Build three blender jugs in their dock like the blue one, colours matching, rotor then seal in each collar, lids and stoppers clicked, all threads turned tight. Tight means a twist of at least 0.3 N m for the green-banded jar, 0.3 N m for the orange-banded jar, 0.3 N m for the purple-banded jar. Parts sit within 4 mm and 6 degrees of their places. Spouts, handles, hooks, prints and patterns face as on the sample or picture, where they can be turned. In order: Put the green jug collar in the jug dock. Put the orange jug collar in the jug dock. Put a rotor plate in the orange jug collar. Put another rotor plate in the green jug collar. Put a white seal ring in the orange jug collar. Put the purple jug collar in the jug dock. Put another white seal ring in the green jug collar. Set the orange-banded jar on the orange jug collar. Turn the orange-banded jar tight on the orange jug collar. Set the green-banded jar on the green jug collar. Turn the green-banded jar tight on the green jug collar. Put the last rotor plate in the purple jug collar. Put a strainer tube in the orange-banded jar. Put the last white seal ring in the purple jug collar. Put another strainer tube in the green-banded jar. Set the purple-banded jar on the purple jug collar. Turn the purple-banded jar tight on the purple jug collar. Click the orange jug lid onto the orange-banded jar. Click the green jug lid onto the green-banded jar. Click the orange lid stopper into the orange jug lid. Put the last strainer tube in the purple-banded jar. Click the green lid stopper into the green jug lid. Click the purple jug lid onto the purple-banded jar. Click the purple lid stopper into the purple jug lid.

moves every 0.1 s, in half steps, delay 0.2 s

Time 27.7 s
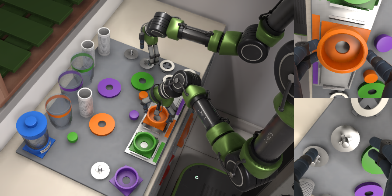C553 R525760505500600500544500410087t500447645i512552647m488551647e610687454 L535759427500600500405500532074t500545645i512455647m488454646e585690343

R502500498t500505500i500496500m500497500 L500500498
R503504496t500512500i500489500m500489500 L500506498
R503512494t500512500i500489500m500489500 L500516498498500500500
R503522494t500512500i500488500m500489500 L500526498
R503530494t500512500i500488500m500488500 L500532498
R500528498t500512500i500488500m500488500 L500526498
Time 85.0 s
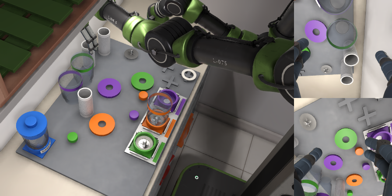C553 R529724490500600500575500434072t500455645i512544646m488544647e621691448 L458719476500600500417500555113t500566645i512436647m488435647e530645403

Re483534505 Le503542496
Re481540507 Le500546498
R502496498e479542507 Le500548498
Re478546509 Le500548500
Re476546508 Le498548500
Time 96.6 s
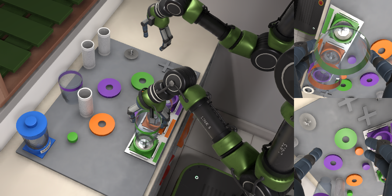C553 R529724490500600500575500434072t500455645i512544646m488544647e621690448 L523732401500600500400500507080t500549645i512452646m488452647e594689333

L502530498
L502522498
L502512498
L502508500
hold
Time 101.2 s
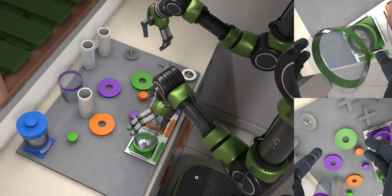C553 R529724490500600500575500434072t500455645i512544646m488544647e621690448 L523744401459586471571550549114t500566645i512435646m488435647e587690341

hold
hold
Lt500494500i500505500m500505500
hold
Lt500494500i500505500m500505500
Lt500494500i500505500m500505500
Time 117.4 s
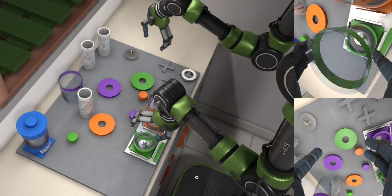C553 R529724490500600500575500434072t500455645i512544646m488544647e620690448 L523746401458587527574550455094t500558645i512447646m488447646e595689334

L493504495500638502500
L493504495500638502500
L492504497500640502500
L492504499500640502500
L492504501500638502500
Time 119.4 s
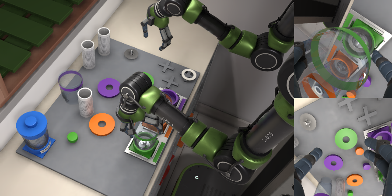C553 R528725491500600500574500433065t500459645i512541646m488541647e619690449 L522746400549587496413549502092t500556645i512447646m488447646e578690349

R438608583500532500500t500512500i500488500m500488500 L499494506504504499500t500503500i500497500m500497500
R435622589500536500500t500512500i500488500m500488500 L499486504t500503500i500497500m500497500
R435618589502536500500t500511500i500488500m500488500 L497468504t500509500i500490500m500489500
R439606581502534500500t500503499i500497499m500497499 L491454507502502502500t500506500m500489500
R452578563502526502500t500510497i500492498m500492498 L468444521503500509500i500493500
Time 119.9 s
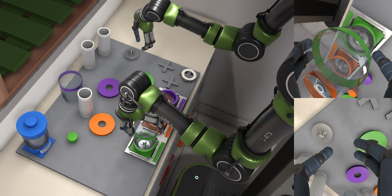C553 R515748509501600499556499417029t500477645i512523647m488523647e602685457 L522744401550587497413550504104t500562645i512441646m488441646e578690349

R467550543502518502500t500502500i500498500m500498500 L441448537501500516500i500499500m500499500
R484524522502510502500t500509497i500493498m500492498 L412462557502500525500
Rt500498502i500500501m500500501 L392480568501502531500
Rt500504499i500497499m500497499 L381492574501502533500m500501500
Rt500496502i500503501m500503501 L379496576503502535500
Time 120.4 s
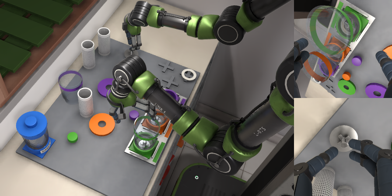C553 R508760518500600500544499410014t500485643i512516645m488516645e589678465 L507735410538593498407538505114t500566645i512435646m488435646e569688356

R502500498i500501501m500502501 L376498578503500535500
L378498578503500535500
L381498576503500535500
L388500569503502533500
L412508555504502527500
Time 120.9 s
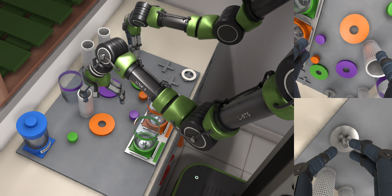C553 R508760518500600500544500410020t500481645i512518646m488518647e589679465 L479735428513599498401513506114t500566645i512435646m488435646e554681370

L439516537503502519500
L471516520502500512500
L489508506
hold
hold
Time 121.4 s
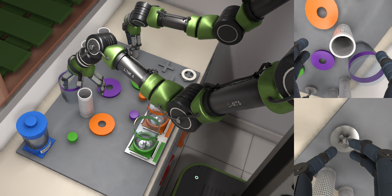C553 R508760518500600500544500410020t500481645i512518647m488518647e589679465 L466737436500600500400500507114t500566645i512435646m488435646e548676377

hold
R501504496
R501510496
R501522496
R501530496
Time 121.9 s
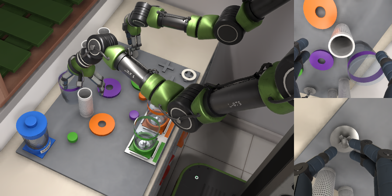C553 R508761518500600500544500410020t500481645i512518647m488518647e589679465 L465737436499600500400499507114t500566645i512435646m488435646e548676377

R502528498
R502520498
hold
hold
R500498498
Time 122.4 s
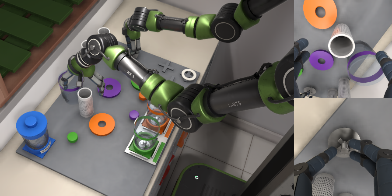C553 R508767518500600500544500410020t500481645i512518647m488518647e587677466 L465737436499600500400499507114t500566645i512435646m488435646e548676377

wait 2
Rt500504500i500496500m500496500
Rt500505500i500495500m500495500
Ri500495500m500495500
Rt500505500i500495500m500495500
Rt500505500i500495500m500495500
Rt500505500i500495500m500495500
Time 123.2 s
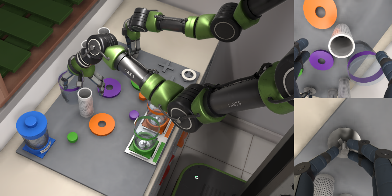C553 R507767518500600500544500410011t500486645i512514647m488514647e587677466 L466737436499600500400499507114t500566645i512435646m488435646e548676377

Rt500499500i500499500m500495500
Rt500499500m500495500
Rt500504499i500496499m500498499
Rt500508497i500495498
R502496498t500507498
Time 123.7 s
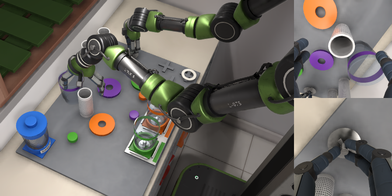C553 R507767518500600500544500410006t500487646i512511647m488508647e587677466 L466737436499600500400499507114t500566645i512435646m488435646e548676377

R505490495m500498499
R510480485500498500500t500504499
R525462457500494500500i500495498
R544448426500488500500
R566442391502484500500t500505498m500497498
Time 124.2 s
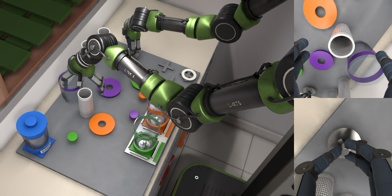C553 R508765517500600500544500410004t500490646i512511647m488509647e591680464 L465737436499600500400499507114t500566645i512435646m488435646e548676377

R581446371500480500500i500494498m500496498
R587460358500478500500t500506498
R588478354500476500500m500497499
R588492354500476500500
R588498356498478500500
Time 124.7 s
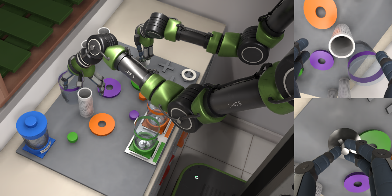C553 R523754491500600501556501417003t500490646i512511647m488509646e618690448 L466737436499600500400499507114t500566645i512435646m488435646e548676377

R585500360498478500500
R580500367498480500500
R565504393498484500500
R546506424498488500500
R525506459
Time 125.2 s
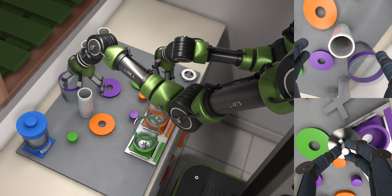C553 R541754461499600501569501428003t500490646i512511647m488509646e642690444 L466737436499600500400499507114t500566645i512435646m488435646e548676377

hold
hold
hold
hold
R501504496500500498500 L504504499500500498500t500494500i500505500m500505500
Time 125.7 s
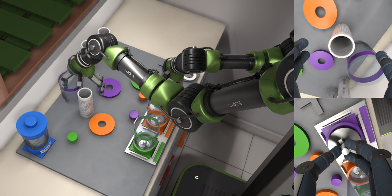C553 R546755454500600500572500431003t500490646i512511647m488509646e645689445 L465737436499600500400499507114t500566645i512435646m488435646e548676377

R501512494 L504512499t500486500i500513500m500513500
R499530496 L502524498i500513500
R500544498 L502530498t500487500i500513500m500512500
R500544498 L500528500t500487500i500513500m500512500
R502534498 L502520498t500487500i500513500m500512500
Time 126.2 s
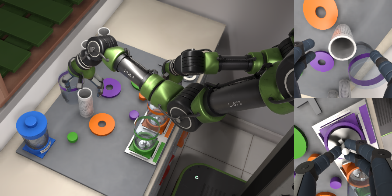C553 R545759453501600500572500431003t500490646i512511647m488509646e643689445 L466741436500600500400500507088t500553645i512448646m488448646e547676377

R502522498 Lt500494500i500506500m500511500
R502512498 Lt500495500i500505500m500505500
Lt500497500
Lt500488499i500509500m500507500
Lt500496500i500503500m500504500
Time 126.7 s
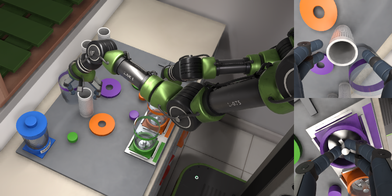C553 R546765453500600500572500431003t500490646i512511647m488509646e642690445 L466744436500600500400500507064t500541645i512460646m488460646e547676378

Lt500501500i500500501m500501500
Lt500505501i500497500
Ri500493497 Lt500500501i500501500m500501500
R502500500t500502499i500497499m500499500 Lt500495500i500505500m500505500
Rt500499500i500501500m500501500 Lt500495500m500505500
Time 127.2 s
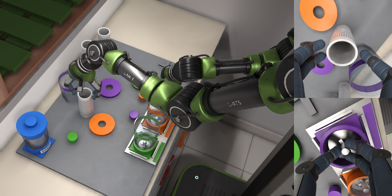C553 R546765453501600500572500431003t500490646i512511647m488509646e642690445 L466744436500600500400500507059t500538645i512462647m488463646e547676378

Rt500498500i500502500m500502500 Lt500495500i500505500m500505500
Rt500497500i500503500m500503500 Lt500495500i500505500m500505500
Rt500496500i500504500m500504500 Lt500495500i500505500m500505500
Rt500495500i500505500m500507500 Lt500501500i500505500m500499500
Ri500503500 Lt500497499i500502499m500502499
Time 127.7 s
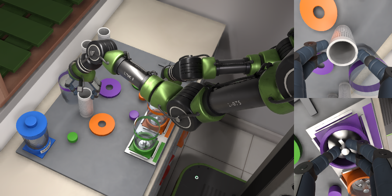C553 R546765453500600500572500431009t500487646i512514647m488511646e642690445 L466744436500600500400500507046t500532646i512469647m488468647e547676378

Rm500503500 Lt500492498i500505499m500506499
Ri500500499 Lt500486497i500508498m500509498
Lm500509498
R502486500i500499500 L502494498i500509498m500510498
R504468503500502500500 L502486498i500510498
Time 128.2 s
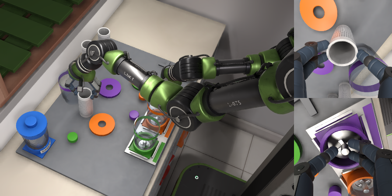C553 R546765453500600500572500431016t500483646i512516646m488516646e642690445 L466744436500600500400500507044t500530645i512469647m488469646e547676378

R515452519500506500500 L511470498500502500500
R530446541500514500500 L523454496500504500500
R550462567500522500500 L550432494500508500500
R565488587500530500500 L578412490500510500500
R574516599502534500500 L603394488500514500500
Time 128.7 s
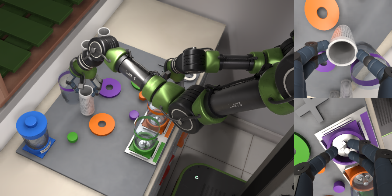C553 R550756460500600500567500426016t500483646i512516647m488516646e647689444 L469737436500600500400500509044t500530645i512470646m488469646e550678375

R575532603502536500500 L616386486500516500500
R573540603502534500500 L620386483500518500500
R571540600502534500500 L620390483498518500500
R560536584502528500500 L620404483498518498500
R545526562502522500500 L620422484498518498500
